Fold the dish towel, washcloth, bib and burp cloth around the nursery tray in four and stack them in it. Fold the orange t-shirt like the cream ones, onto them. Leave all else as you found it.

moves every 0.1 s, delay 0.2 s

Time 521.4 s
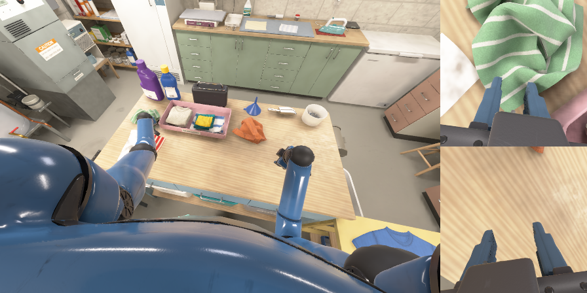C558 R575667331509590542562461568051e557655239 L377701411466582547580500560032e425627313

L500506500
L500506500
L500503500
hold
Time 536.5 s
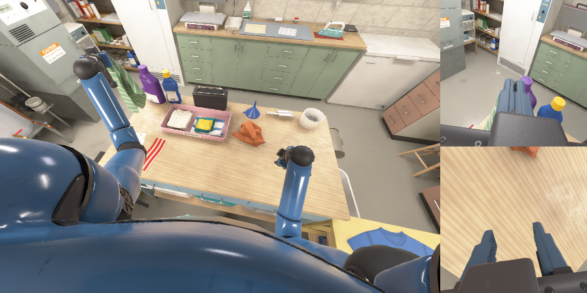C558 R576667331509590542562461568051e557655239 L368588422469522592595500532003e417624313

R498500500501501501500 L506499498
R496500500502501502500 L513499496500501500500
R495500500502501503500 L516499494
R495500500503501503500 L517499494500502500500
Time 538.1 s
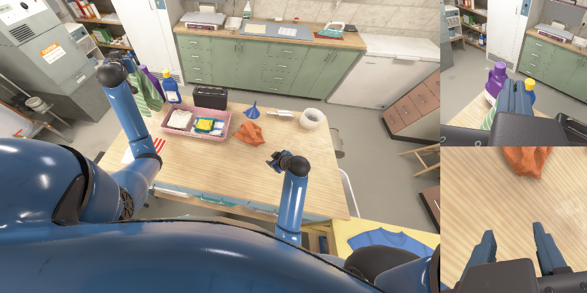C558 R565669332497582557574464557051e555655228 L400588412477524594597500524003e431634307

R491501500505502505500 L529499490500503500500
R491500500505502505500 L530500490499503500500
R491500500505501505500 L530500490499502500500
R491501501505502505500 L530500490499502500500
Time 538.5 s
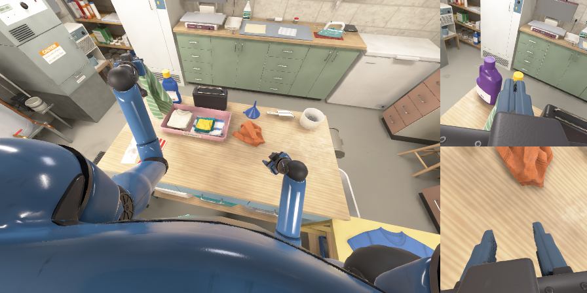C558 R561669333492577563578465552051e554655223 L413588407480525595598501520003e437637305

R490501501504502505500 L530500490499503500500
R490501500504502505500 L531500490500503499500
R490501500505502505500 L531500489500503499500
R490501501506501505500 L531499489499503500500
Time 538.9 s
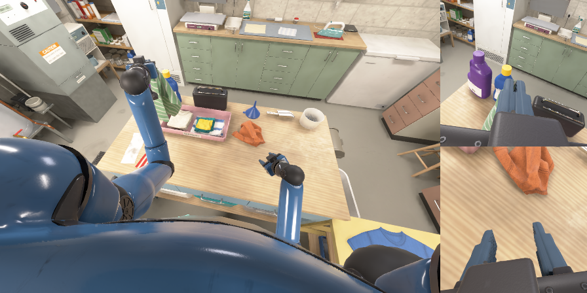C558 R557670333488572568582468548051e554654218 L427588403484526595599500517003e443639303

R490501501505501506500 L531500489499503500500
R491501500505502506500 L532500489500503500500
R491501500505502505500 L532500489500503500500
R490501500505502505500 L531500489499502500500
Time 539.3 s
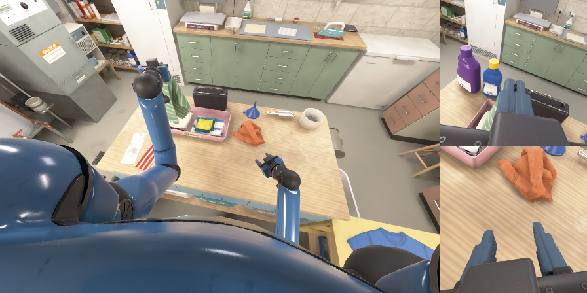C558 R552670333484565574586472543051e554654213 L441588398488526596599500512003e449641301

R490500501505502505500 L531500489499502500500
R490501501505502505500 L531500489499503500500
R491501500505502506500 L531501489499503500500
R491500500505501506500 L531501489500503500500
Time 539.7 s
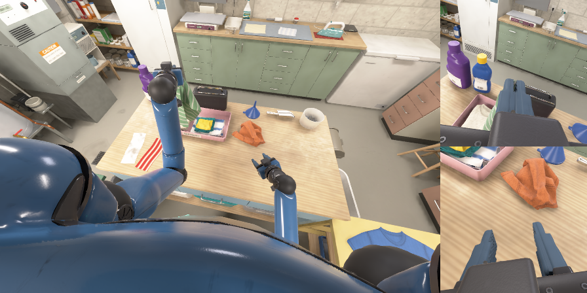C558 R548671334482558579589476538051e554653209 L455588393491527596600500509003e456642299

R491500500505501505500 L531500489500502500500
R491501500505502505500 L530500490499502500500
R491501500505502505500 L530501490499503500500
R491500501505502505500 L529501489500503500500
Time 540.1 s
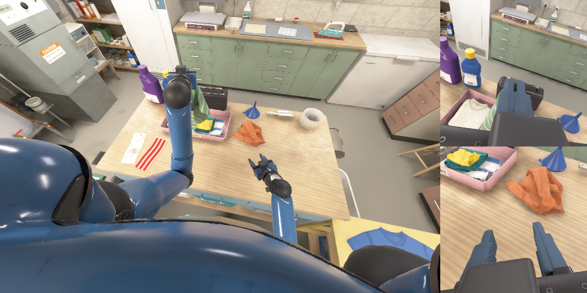C558 R544671334480550584592481534051e555652205 L469588388494528596600501506003e462643297

R491500501504502505500 L528501489500503500500
R491500500504501505500 L528501490499502500500
R491500500505501505500 L528501490499502500500
R492501500504502505500 L527501490499502500500
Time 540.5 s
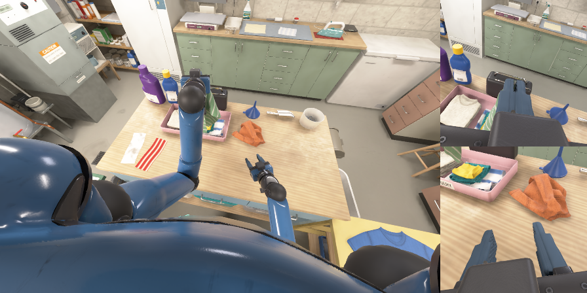C558 R540671334478543588594485530051e557651203 L482589384498529596600501502003e468643294

R493501500504502504500 L526501490499502500500
R493500500504501504500 L525501491500503500500
R492500500504501504500 L524501491
R493500500504502504500 L523501491500502500500
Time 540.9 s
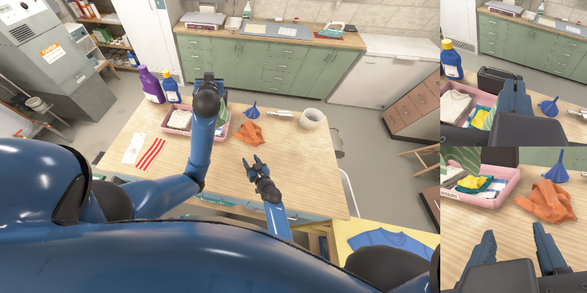C558 R536672334478536591596490527051e559650202 L493590379501530595600501499003e473643292

R493500500503501504500 L522500492499502500500
R494500500503501504500 L521501492499502500500
R494500500504501503500 L521501493
R494501500503501503500 L518501494500502500500
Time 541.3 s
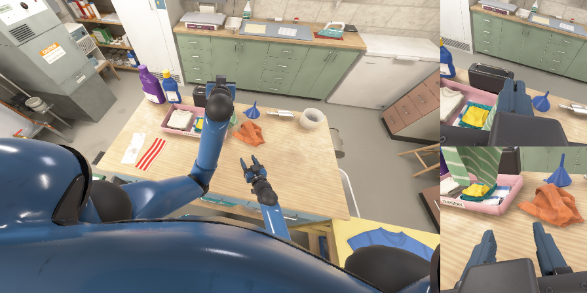C558 R533672334478529593597495524051e561650201 L505590375504531595600501496003e478642289

R496500500 L511500496
hold
hold
hold
